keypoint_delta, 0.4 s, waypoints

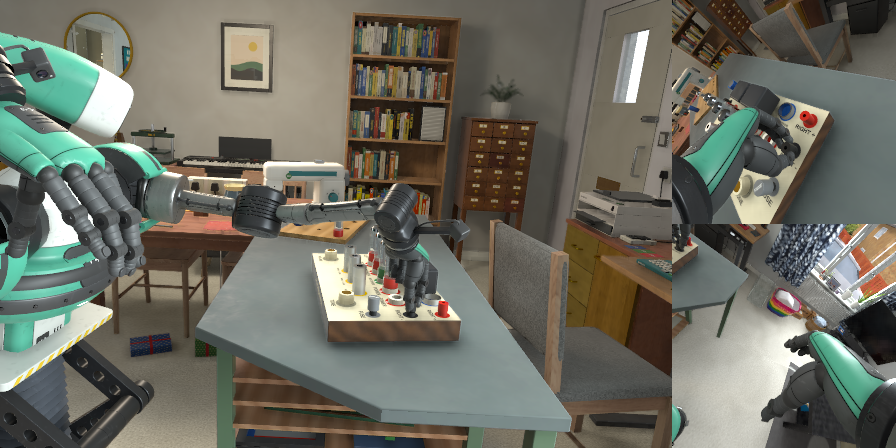R -236 148 440, 1 100 0, 99 -1 -15, 96, tips 15 -12 123, 21 106 124, 4 106 125, -13 107 122, -28 104 102. L 160 357 866, -1 100 -1, -41 -1 -91, 10, tips 15 -34 124, 24 -59 125, 6 -59 124, -10 -40 62, -21 -40 56. Base. Camera 433, 1 24 97, 100 -5 0

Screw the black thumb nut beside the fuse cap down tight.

R500500501 L501500502494501518506500479t502485495i498507498m499506498r500500496l500500497 B500500500
